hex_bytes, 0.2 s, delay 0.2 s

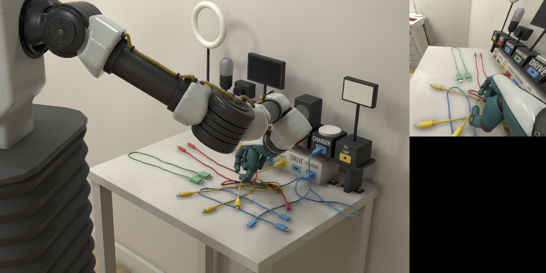R 91 762 1458, -41 91 -9, -22 0 98, 14, tips 17 26 107, 18 67 108, 7 44 74, -10 40 66, -21 39 60. Base. Camera 809, 0 41 91, 100 -1 0

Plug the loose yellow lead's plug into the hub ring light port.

81B79D82B8AF80468EDA2800800800800800800800800800800800800800800800800800800
